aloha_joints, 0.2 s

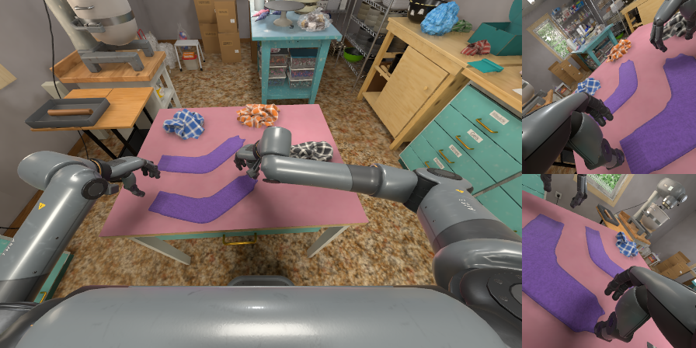R joints 51 42 -68 118 38 -62 41, 498 45 192, 0 -2 -100, 69 72 -1, 50, tips 17 14 124, 27 80 125, 6 81 125, -16 80 121. L joints -24 49 16 139 51 -72 9, 422 362 226, 0 -1 -100, -98 22 0, 53, tips 17 -12 124, 27 -81 125, 6 -81 125, -16 -81 121. Torso joints 635. Base. Head 0 54. Camera 123 0 695, 58 0 -81, 0 -100 0
[-0.418, 0.853, 0.279, 2.419, 0.894, -1.262, 0.164, 0.56, 0.017, -0.012, 0.124, 0.027, -0.081, 0.125, 0.006, -0.081, 0.125, -0.016, -0.081, 0.121, 0.887, 0.740, -1.191, 2.061, 0.669, -1.083, 0.715, 0.52, 0.017, 0.014, 0.124, 0.027, 0.080, 0.125, 0.006, 0.081, 0.125, -0.016, 0.080, 0.121, 0.635, 0.000, 0.000, 0.000, -0.001, 0.950]

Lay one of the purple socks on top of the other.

[-0.466, 0.816, 0.227, 2.395, 0.833, -1.191, 0.126, 0.47, 0.017, -0.015, 0.124, 0.027, -0.076, 0.125, 0.006, -0.076, 0.125, -0.016, -0.076, 0.121, 0.864, 0.722, -1.211, 2.032, 0.632, -1.059, 0.716, 0.45, 0.017, 0.017, 0.124, 0.027, 0.075, 0.125, 0.006, 0.076, 0.124, -0.016, 0.075, 0.121, 0.635, 0.000, 0.000, -0.001, -0.001, 0.949]
